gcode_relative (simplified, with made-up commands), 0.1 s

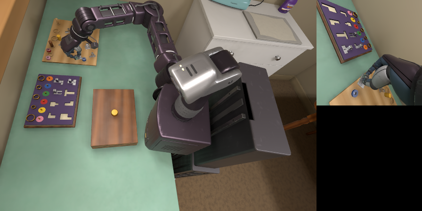R 481 -298 878, -1 -22 -98, 84 52 -13, 2, tips 13 28 104, 13 48 105, 6 37 59, -8 34 53, -18 33 48. Base. Camera 195 201 1490, -16 -47 -87, -97 -9 23

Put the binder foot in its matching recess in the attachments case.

G91 G1 X-2.5 Y23.5 Z-0.8 A0.2 B0.1 C-2.3 S0.0
